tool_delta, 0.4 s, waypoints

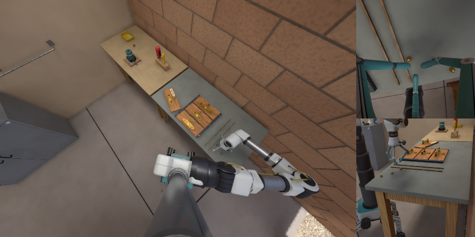R 358 1086 148, 0 100 0, -4 0 -100, 28, tips 0 -20 168, 18 10 168, -18 10 168. Base. Camera 1125, -1 93 36, 100 1 0

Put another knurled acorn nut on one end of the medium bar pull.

R534553525500500472501t500500500i500500500m500500500 B500500500
